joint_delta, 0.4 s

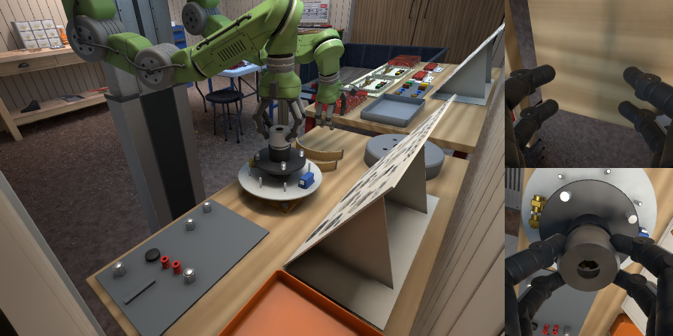R joints -23 -3 59 60 114 155 121, 485 -21 169, 0 0 -100, 96 29 0, 36, tips 19 -26 145, 18 26 145, -18 27 146, -18 -28 145. L joints 5 -25 76 45 122 115 -136, 474 316 91, 1 34 -94, -2 -94 -34, 60, tips 19 38 146, 18 -38 146, -18 -38 146, -18 38 147. Torso joints 778. Base. Camera 828 -533 450, -55 65 -53, 78 63 -5

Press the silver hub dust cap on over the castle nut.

R501499478508535460534485t500525490i502464485m502462483r502538483 L500501499499500499501499t500499500i500499500m500500500r500500500 B500500500
